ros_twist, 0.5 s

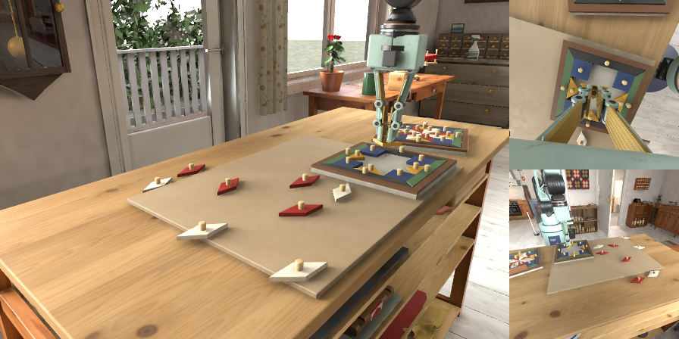R 557 161 930, 1 3 -100, -99 -13 -1, 11. Camera 152 1123 1198, 63 -70 -35, -75 -67 -2

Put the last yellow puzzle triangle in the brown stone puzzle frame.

twist: {linear: {x: -0.028, y: -0.080, z: -0.029}, angular: {x: -0.01, y: 0.00, z: -0.22}}
gripper: {position: 0.000}
